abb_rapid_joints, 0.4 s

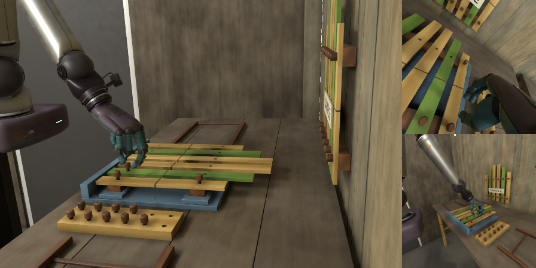R joints 30 23 13 127 6 -5 -14, 466 -102 96, -3 1 -100, 98 -21 -3, 23, tips 15 28 124, 23 66 125, 6 66 125, -10 41 66, -21 39 59. Torso joints 650. Base. Camera 837 -834 362, -25 93 -26, 97 25 -5
MoveAbsJ [29.6,23.2,13.0,126.9,6.3,-4.8,-13.6], vmax, fine, tool0;
g_MoveTo 23.0;
Set_thumb [15.4,28.2,124.0];
Set_index [23.3,66.2,125.5];
Set_middle [6.0,66.1,125.0];
Set_ring [-9.8,40.5,65.8];
Set_little [-21.4,38.6,59.4];
Set_torso [650.0];
Set_base [0.0,0.0,0.0];

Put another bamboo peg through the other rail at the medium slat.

MoveAbsJ [30.2,32.0,5.2,110.8,7.5,0.7,-12.2], vmax, fine, tool0;
g_MoveTo 22.8;
Set_thumb [15.4,28.3,124.0];
Set_middle [6.0,66.7,125.0];
Set_ring [-9.9,40.4,66.1];
Set_little [-21.2,38.6,59.3];
